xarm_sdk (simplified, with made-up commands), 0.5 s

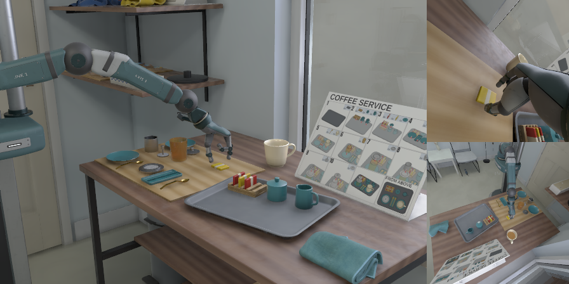R 287 731 46, 10 -2 -99, 18 98 0, 32, tips 15 15 124, 15 79 125, 6 43 74. Base. Camera 1595 -168 586, -80 53 -29, 56 83 -2
arm.set_servo_cartesian([286.7, 731.4, 46.2, -180.0, 5.8, 169.7])
arm.set_gripper_position(280)
arm.move_thumb(15.1, 14.6, 124.4)
arm.move_index(15.1, 78.9, 125.2)
arm.move_middle(6.1, 43.4, 74.4)
base.move(0.0, 0.0, 0.0)

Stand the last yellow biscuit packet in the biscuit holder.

arm.set_servo_cartesian([285.8, 730.9, 28.4, -180.0, 5.8, 169.8])
arm.set_gripper_position(283)
arm.move_thumb(14.8, 14.0, 123.7)
arm.move_index(15.1, 79.1, 125.3)
arm.move_middle(6.6, 43.5, 74.6)
